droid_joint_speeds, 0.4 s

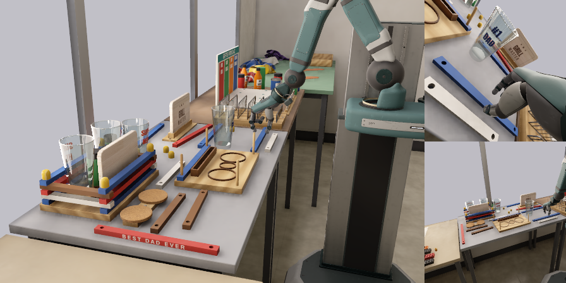R joints 97 23 142 -23 -11, 16 -409 846, -12 -1 -99, 2 -100 0, 18, tips 15 24 125, 15 70 126, 7 44 74. Torso joints 608. Base. Camera 1525 -121 1312, -90 -29 -32, -31 95 1

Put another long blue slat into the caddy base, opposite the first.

[0.00, 0.16, -0.04, -0.12, -0.03, 0.81, 0.000, 0.000, 0.000, 0.000, 0.000, 0.000, 0.000, 0.000, 0.000, 0.000, 0.000, 0.000, 0.000]
